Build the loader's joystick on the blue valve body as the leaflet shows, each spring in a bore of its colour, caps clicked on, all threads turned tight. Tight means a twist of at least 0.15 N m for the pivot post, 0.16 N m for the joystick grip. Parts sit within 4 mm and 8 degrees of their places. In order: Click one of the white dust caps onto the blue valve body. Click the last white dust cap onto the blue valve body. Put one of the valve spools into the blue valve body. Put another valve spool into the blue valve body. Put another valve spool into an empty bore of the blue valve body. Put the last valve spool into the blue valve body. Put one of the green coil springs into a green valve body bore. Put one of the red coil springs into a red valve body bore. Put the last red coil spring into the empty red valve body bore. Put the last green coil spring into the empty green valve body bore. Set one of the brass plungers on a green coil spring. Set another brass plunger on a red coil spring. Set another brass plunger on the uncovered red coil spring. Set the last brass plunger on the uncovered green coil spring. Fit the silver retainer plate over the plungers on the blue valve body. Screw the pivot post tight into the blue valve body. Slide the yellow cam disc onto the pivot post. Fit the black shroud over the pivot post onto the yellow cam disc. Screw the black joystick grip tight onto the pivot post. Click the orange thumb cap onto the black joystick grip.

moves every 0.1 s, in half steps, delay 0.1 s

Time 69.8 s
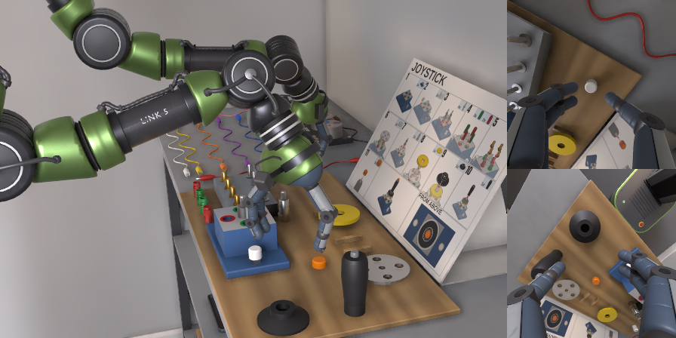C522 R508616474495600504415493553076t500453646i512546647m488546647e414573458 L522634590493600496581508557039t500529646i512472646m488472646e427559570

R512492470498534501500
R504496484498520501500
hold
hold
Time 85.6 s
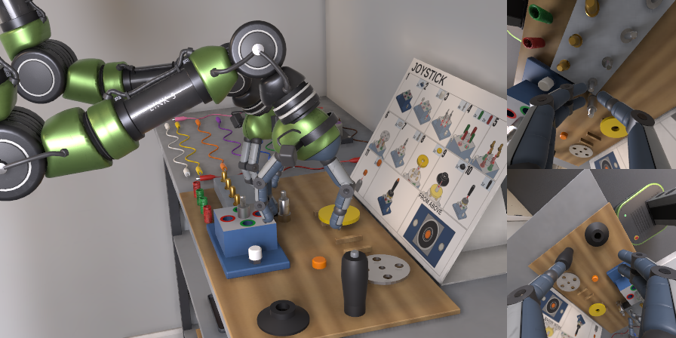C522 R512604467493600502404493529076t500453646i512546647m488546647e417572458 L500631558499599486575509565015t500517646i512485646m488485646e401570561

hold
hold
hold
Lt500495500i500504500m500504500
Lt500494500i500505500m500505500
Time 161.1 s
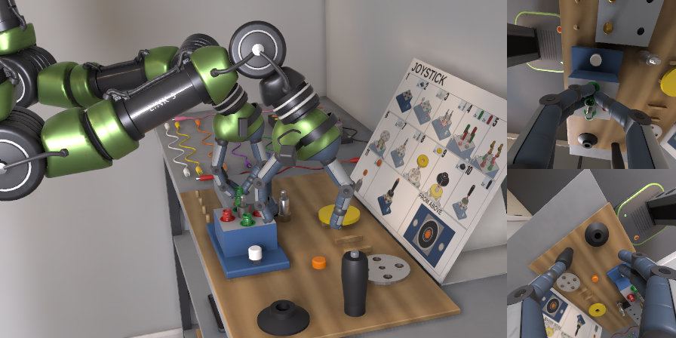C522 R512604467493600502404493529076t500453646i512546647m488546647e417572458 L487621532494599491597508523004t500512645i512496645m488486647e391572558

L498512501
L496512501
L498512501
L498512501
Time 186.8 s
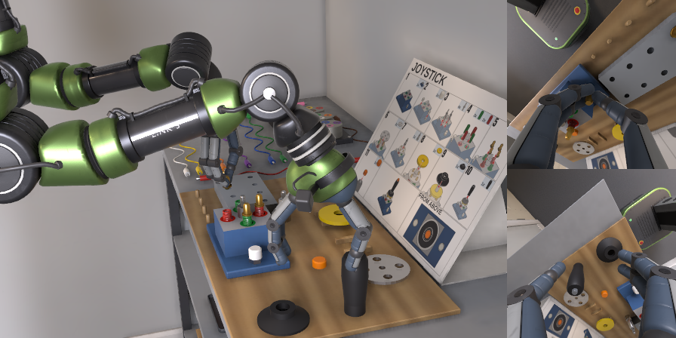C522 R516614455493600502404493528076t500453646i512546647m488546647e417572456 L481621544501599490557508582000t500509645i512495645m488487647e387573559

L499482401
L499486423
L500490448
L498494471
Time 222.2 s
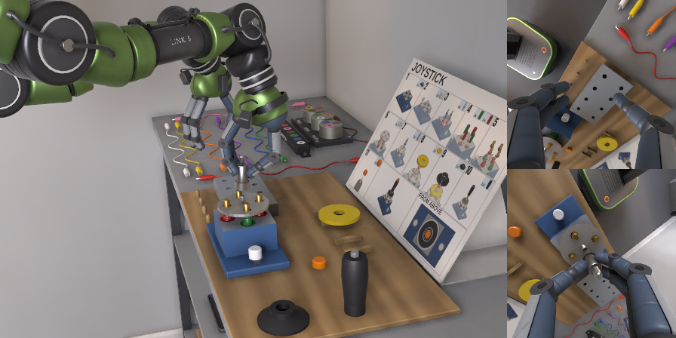C522 R491609525471595507408470524010t500486645i512513646m488514646e432538462 L474614581495600495573507568063t500541645i512461647m488460647e387567531

hold
hold
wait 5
R496498495
hold
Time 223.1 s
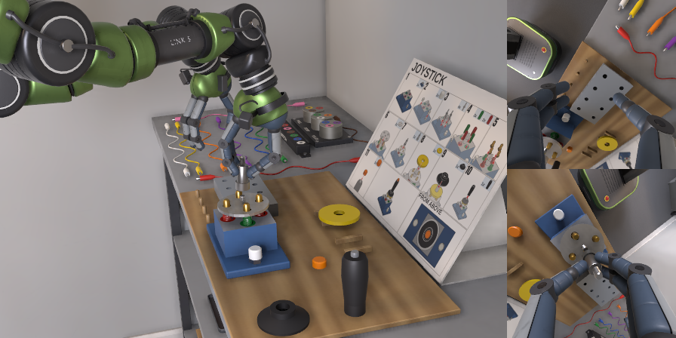C522 R491609525471595508408470524010t500486645i512513646m488514646e432538461 L474614581495600495573507568063t500541645i512461647m488460647e387567531

hold
hold
hold
R496498493501500498500
R494500487503500495500
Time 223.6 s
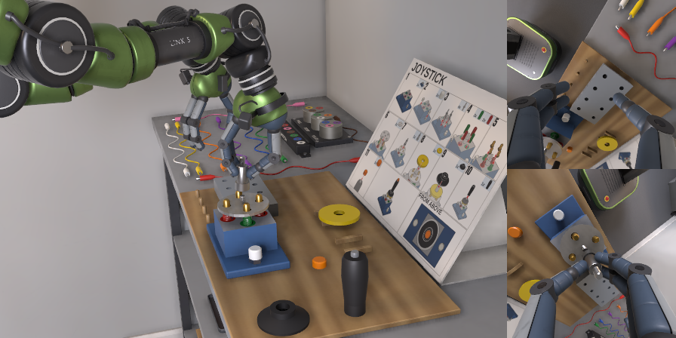C522 R491609525471595508408470524010t500486645i512513646m488514646e432539461 L474614581495600495573507568063t500541645i512461647m488460647e387567531

R493502483502500493500
R493502481502500491500
R493502483502500493500i500494498m500491496
R494502487502500493500
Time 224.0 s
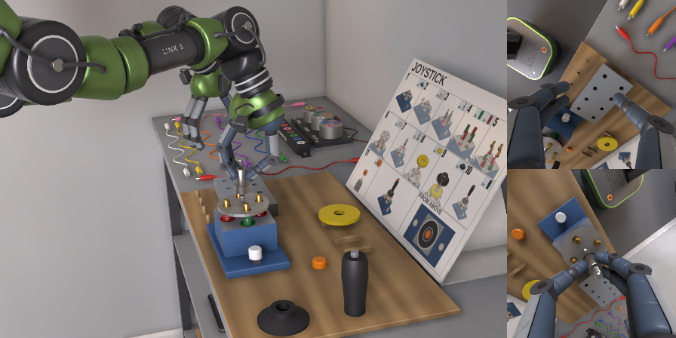C522 R490610523475596509406474523010t500486645i512513646m488514646e429543458 L474614581495600495573507568063t500541645i512461647m488460647e387567531

R496504493
R499506496
R499508496
R499508496
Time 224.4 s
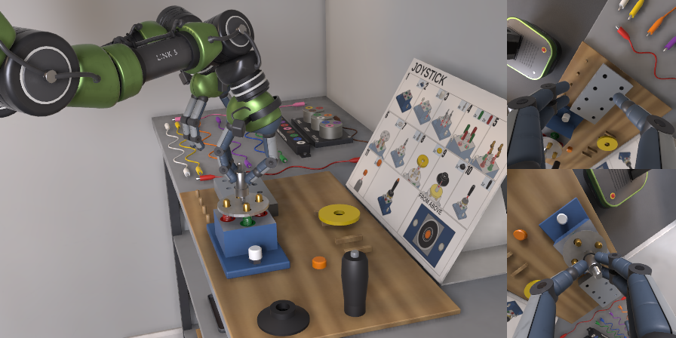C522 R490611522477597510406476523010t500486645i512513646m488514646e427546457 L474614581495600495573507568063t500541645i512461647m488460647e387567531

R499508496
R497508497
R497510497
R497510497
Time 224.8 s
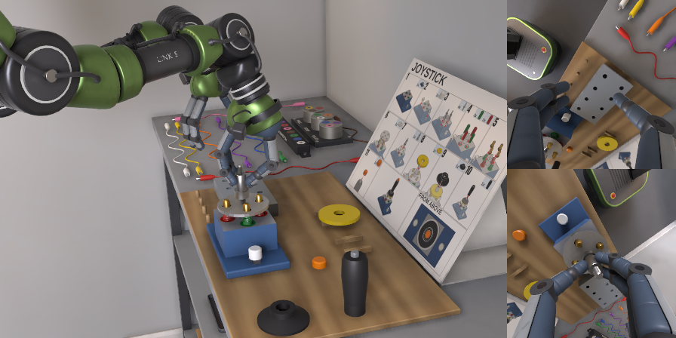C522 R490612522477597510406476523009t500487644i512513646m488514646e428546457 L474614580495600495573507568063t500541645i512461647m488460647e387567531

hold
R499498498
hold
hold
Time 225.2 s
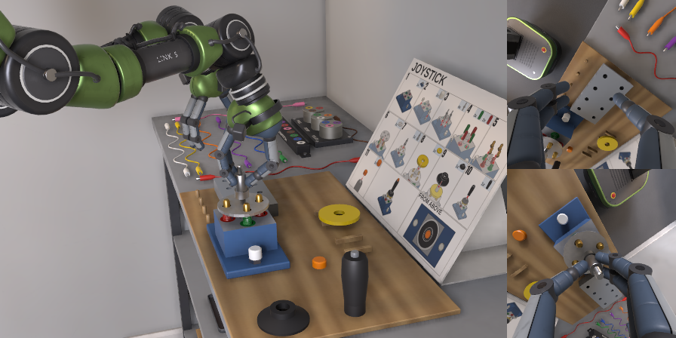C522 R490612522477597510406476523009t500487644i512514646m488514646e428546457 L474614580495600495573507568063t500541645i512461647m488460647e388567531

hold
hold
hold
R495494495
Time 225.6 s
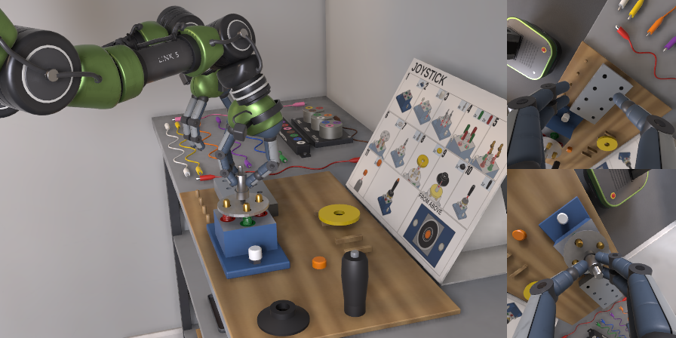C522 R490612522477597510406476523009t500487644i512514646m488514646e428546457 L474614581495600495573507568063t500541645i512461647m488460647e387567531

R497490497
R499484504498500499500
R501480512496500499500
R502484516493500498500
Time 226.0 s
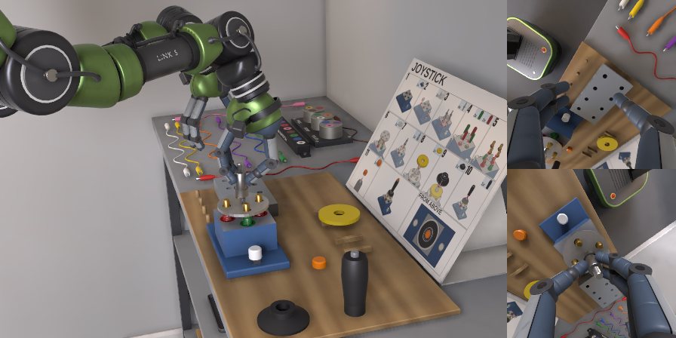C522 R490611522478597509406476523009t500487644i512514646m488514646e428546457 L474614581495600495573507568063t500541645i512461647m488460647e387567531

R502492514493500498500
R500498508t500507497i500492497m500492497
R499500504498500499500
hold
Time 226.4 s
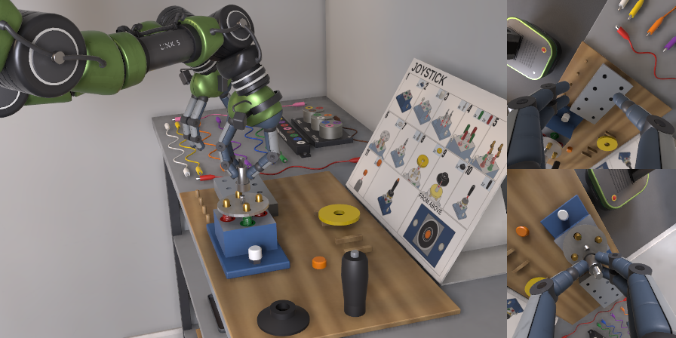C522 R491610525478598505406478524009t500487644i512513646m488514646e429541461 L474614581495600495573507568063t500541645i512461647m488460647e387567531

hold
hold
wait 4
R496500493499500498500
R495502489
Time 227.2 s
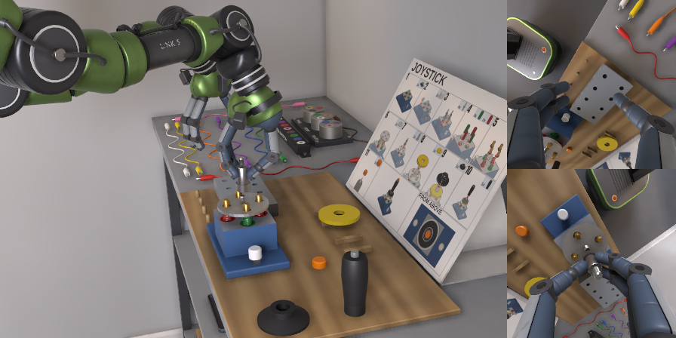C522 R491610525479598505405478524010t500487644i512513646m488514646e429541461 L474614581495600495573507568063t500541645i512461647m488460647e387567531

R494504485497500497500
R494504485
R494502487
R495500491499500498500
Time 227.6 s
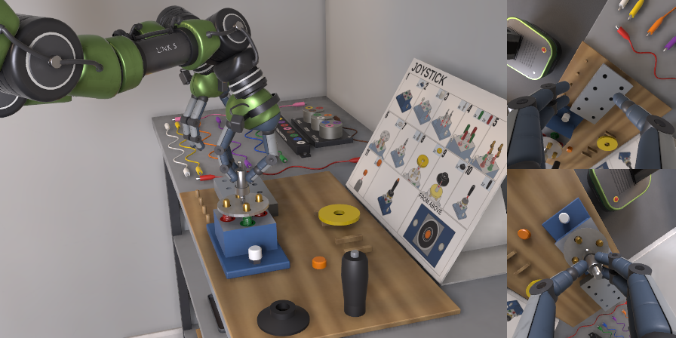C522 R490611523480598504405480524010t500487644i512513646m488514646e428543460 L474614581495600495573507568063t500541645i512461647m488460647e387567531

hold
hold
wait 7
R499500496
hold
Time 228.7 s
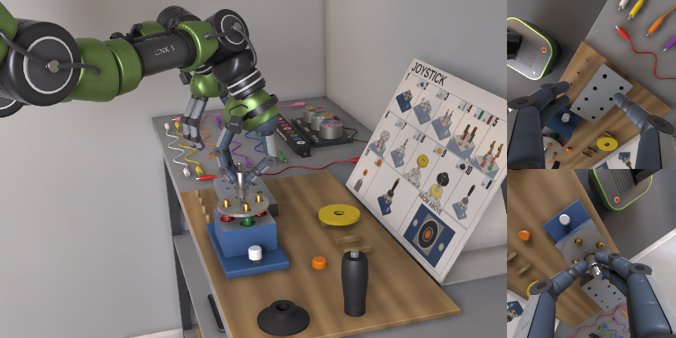C522 R490611523481598504405480525010t500487644i512513646m488514646e427544460 L474614581495600495573507568063t500541645i512461647m488460647e387567531

R499504496
R499506496
R499510496
R499512496
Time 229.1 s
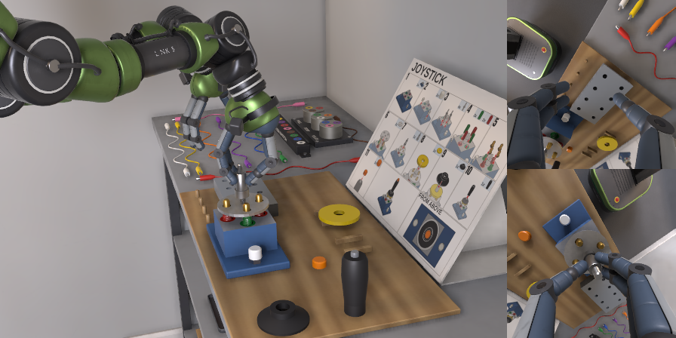C522 R490612523481598504405480525010t500487644i512513646m488514646e428544460 L474614581495600495573507568063t500541645i512461647m488460647e387567531

R499510496
R497508497
hold
hold
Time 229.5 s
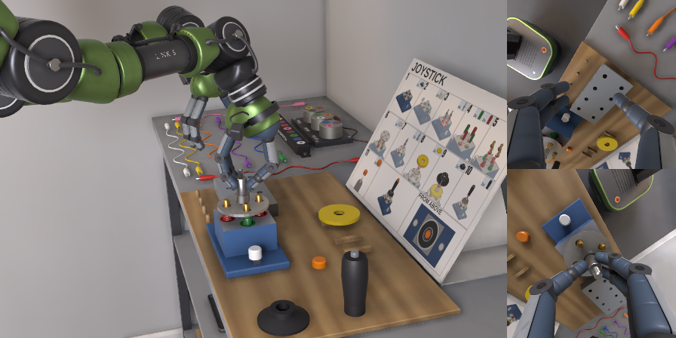C522 R490614523481598504405480525009t500487644i512513646m488514646e428543460 L474614581495600495573507568063t500541645i512461647m488460647e387567531

hold
Rt500504499i500496499m500496499
Rt500501500i500499500m500499500
R499500496501500504500t500499500i500501500m500501500
R499498496503500510500t500498500i500503500m500503500
R499498496506502515500i500502500m500502500
R499494498507502517500
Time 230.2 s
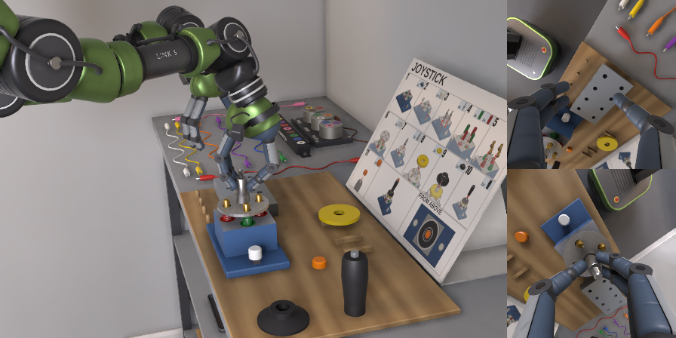C522 R490614523479598504405479524013t500485645i512515646m488515646e429543460 L474614581495600495573507568063t500541645i512461647m488460647e387567531

hold
R499496496504500507500
hold
hold
